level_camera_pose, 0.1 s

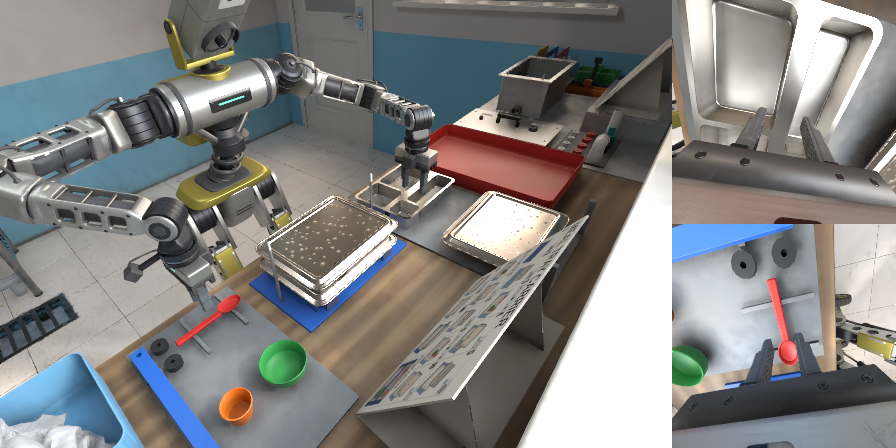R -317 561 498, 0 100 0, -74 0 67, 30. L 192 584 925, 0 100 0, 74 0 -68, 48. Base. Camera 1448, -4 61 79, 100 7 0
R421640374500600500426500567030 L548646481500600500574500432048 B500500500

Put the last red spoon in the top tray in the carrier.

L548651481501600500574499432048
